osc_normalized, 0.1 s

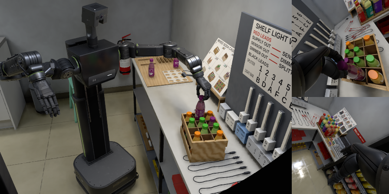R 500 -443 1252, 0 0 -100, 100 -1 0, 81, tips 13 -10 103, 18 89 104, 3 90 105, -11 90 102, -24 88 86. L 670 308 1074, 0 0 -100, -100 0 0, 24, tips 13 -18 105, 20 -55 105, 5 -55 106, -9 -36 47, -18 -35 43. Base. Camera 1377 -682 1806, -66 54 -52, 64 77 -1

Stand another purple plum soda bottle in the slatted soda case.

[0.000, 0.000, 0.000, 0.000, 0.000, 0.000, -1.00, 0.000, 0.000, 0.000, 0.000, 0.000, 0.000, 0.000, 0.000, 0.000, 0.000, 0.000, 0.000, 0.000, 0.000, 0.000, 0.000, 0.005, -0.118, 0.000, 0.000, 0.000, 0.78, 0.000, 0.000, 0.000, 0.000, 0.000, 0.000, 0.000, 0.000, 0.000, 0.000, 0.000, 0.000, 0.000, 0.000, 0.000, 0.000, 0.000, 0.000]
